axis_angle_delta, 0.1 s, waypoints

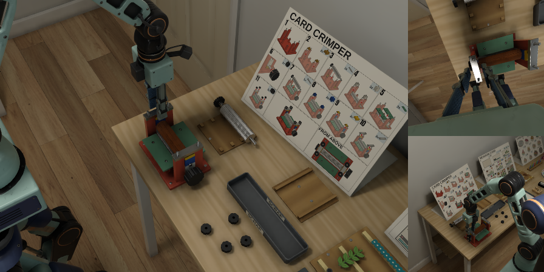R 450 17 131, 1 0 -100, -3 -100 0, 34. Base. Camera 63 -766 1104, 35 51 -78, 83 -56 1

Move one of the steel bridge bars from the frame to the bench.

position: 0.0 0.1 0.1; rotation: -0.80 0.59 -0.02 0.8; gripper: 0.0
base: 0.0 0.0 0.0
